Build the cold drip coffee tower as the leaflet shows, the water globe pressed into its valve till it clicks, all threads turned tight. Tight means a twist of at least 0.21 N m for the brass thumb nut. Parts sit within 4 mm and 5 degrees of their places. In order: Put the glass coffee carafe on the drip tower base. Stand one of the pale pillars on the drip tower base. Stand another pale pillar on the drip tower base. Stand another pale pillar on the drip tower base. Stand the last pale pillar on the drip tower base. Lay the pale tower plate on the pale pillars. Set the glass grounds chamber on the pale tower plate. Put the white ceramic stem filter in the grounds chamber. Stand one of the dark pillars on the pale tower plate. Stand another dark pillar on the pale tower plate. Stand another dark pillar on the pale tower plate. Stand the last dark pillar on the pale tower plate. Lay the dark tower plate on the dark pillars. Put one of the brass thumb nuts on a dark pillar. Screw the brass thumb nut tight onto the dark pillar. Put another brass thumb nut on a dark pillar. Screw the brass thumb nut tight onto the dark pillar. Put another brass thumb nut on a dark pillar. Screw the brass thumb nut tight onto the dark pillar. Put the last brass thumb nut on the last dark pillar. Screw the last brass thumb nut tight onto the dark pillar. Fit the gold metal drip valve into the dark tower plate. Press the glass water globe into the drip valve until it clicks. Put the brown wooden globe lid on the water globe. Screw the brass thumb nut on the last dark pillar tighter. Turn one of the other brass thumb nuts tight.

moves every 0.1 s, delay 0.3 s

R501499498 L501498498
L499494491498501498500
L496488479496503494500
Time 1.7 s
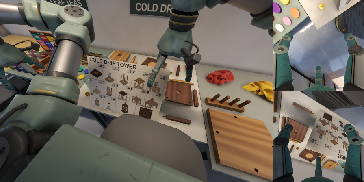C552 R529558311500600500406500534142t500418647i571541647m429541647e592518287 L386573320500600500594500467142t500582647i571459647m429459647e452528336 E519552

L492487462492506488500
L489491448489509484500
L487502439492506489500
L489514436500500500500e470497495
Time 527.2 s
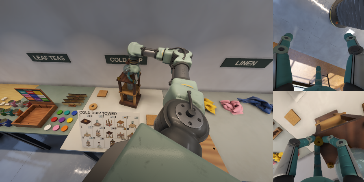C543 R498612392500600499461501592021t500482646i514512646m483505646e560553358 L412583122500600500555500583142t500582647i571459647m429459647e382525184 E443543

R501498498500480500500i485483489m520498490
hold
hold
hold
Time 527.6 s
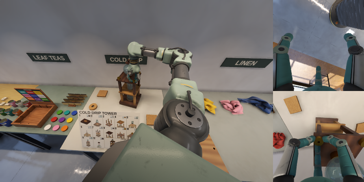C543 R498612392500600499428501570020t500482646i515511647m484506646e559553358 L412583122500600500555500583142t500582647i571459647m429459647e382525184 E443543

R500498498
hold
Rt500511495i485488491m515495493
Rt500505498i494494497m507499497
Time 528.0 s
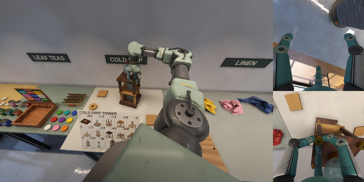C543 R498612392500600499424501565020t500482646i517510647m485508646e559554358 L412583122500600500555500583142t500582647i571459647m429459647e382525183 E443543

R500498498501501500500t500499500i501500500m499500500
R500498498501502500500t500498500i501501500m498501500
R501498498500504500500t500497500i502501500m498502500
R501498499500512500500t500496500i503502500m497502500
R501498499500524500500t500495500i504502500m496503500
R500499499500535500500m496503500
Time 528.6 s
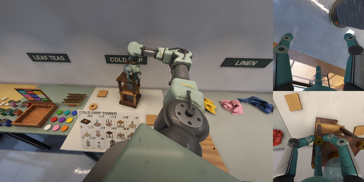C543 R498612392500600500425500566025t500480647i518511647m483509646e559554358 L412583122500600500555500583142t500582647i571459647m429459647e382525184 E443543

R500499499500542500500
R501499499500545500500
R501498499500545500500t500502500i497498499m502499500
R501498499500535500500t500505500i495497499m504498500
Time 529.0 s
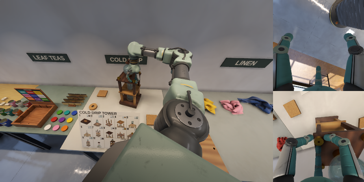C543 R498612392500600499445501584034t500475647i522513647m479512646e559553358 L412583122500600500555500583142t500582647i571459647m429459647e382525184 E443543

Ri495497500
Rt500505500i496497500m504498500
Rt500505500i496498500m504498500
Rt500499500i499500500m504498500
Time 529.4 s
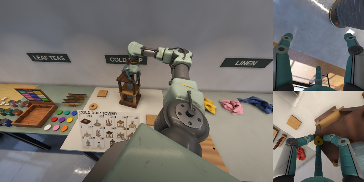C543 R498612393500600499488501599029t500478647i519511646m480511646e559553358 L412583122500600500555500583142t500582647i571459647m429459647e382525184 E443543

Rt500499500m502499500
Rt500506498i493496497m505497498
Rt500512496i487492494m511494494
Ri487492493
Rm511494494
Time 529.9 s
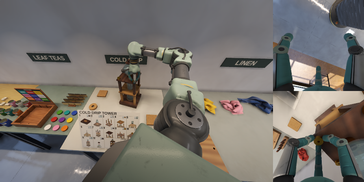C543 R498612393500600499492501600025t500479647i518511647m483510647e559553358 L412583122500600500555500583142t500582647i571459647m429459647e382525184 E443543

Rm511494494
R501499499501498500500t500510495i487492493
R501498499501489500500m512494494
R501497498500477500500
R500497499500466500500i486492493
R500497499500459500500t500511495i486491492m514494493
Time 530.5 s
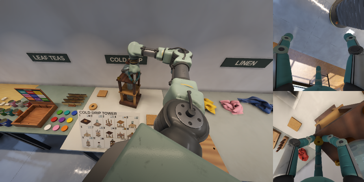C543 R498612393500600500490500600021t500481647i516510647m484509646e559553358 L412583122500600500555500583142t500582647i571459647m429459647e382525184 E443543

R500497498500458500500t500512495i485490492
R501497498500459500500i484490491m515493492
R501497498500467500500t500513494i484489490m516493491
R500497498500475500500
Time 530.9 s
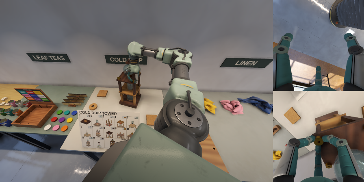C543 R498612392500600499455500589021t500481646i516510647m484508646e559554358 L412583122500600500555500583142t500582647i571459647m429459647e382525184 E443543

R500498498500485500500e497497500
hold
hold
hold
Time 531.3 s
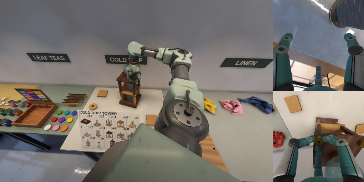C543 R498612392500600499427501568021t500482646i516510646m484508646e559554358 L412583122500600500555500583142t500582647i571459647m429459647e382525183 E443543

R501497499
Ri484489491m517494492
hold
Rt500508496i490493495m510496495
Rt500501499i498499499m502499499
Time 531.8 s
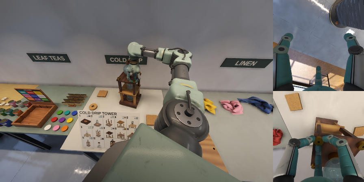C543 R498612392500600499424501565021t500482646i516510646m484508646e559554358 L412584122500600500555500583142t500582647i571459647m429459647e382526183 E443543

R500498498501501500500t500499500i501501500m499500500
Rt500498500i502501500m498501500
R501499498500504500500t500497500i502502500m497501500
R501499498500511500500t500495500i504502500m496502500
R501499499500517500500m496502500
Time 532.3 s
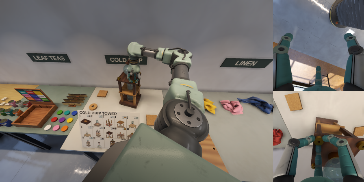C543 R498612392500600499424501565024t500480647i518511647m483509646e559554358 L412584122500600500555500583142t500582647i571459647m429459647e382526183 E443543

R501499499500520500500m497502500
R501499499500518500500i501500500
hold
hold
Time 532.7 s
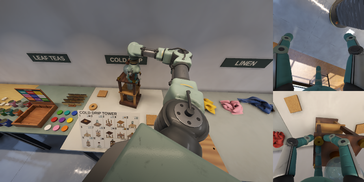C543 R498612392500600500431500572032t500476647i521513647m480511646e559554358 L412584122500600500555500583142t500582647i571459647m429459647e382526184 E443543

hold
Rt500505500i495497500m504498500
hold
Rt500505500i495497500m504498500
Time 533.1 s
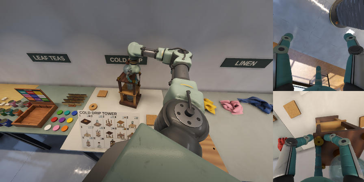C543 R498612392500600499443501582035t500475647i522513647m478512646e559554358 L412584122500600500555500583142t500582647i571459647m429459647e382526184 E443543

Rt500505500i495497500m504498500
Rt500501500i499499499m504498500
Rm504498500
Rt500504499i495497498m502499499
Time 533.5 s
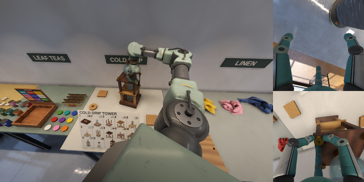C543 R498612392500600499443501582027t500479647i518511647m481510646e559554358 L412584122500600500555500583142t500582647i571459647m429459647e382526184 E443543

Rt500509496i488493495m507496496
Rt500512495i485491493m511494494
hold
Rt500510496
hold
R500498499500498500500
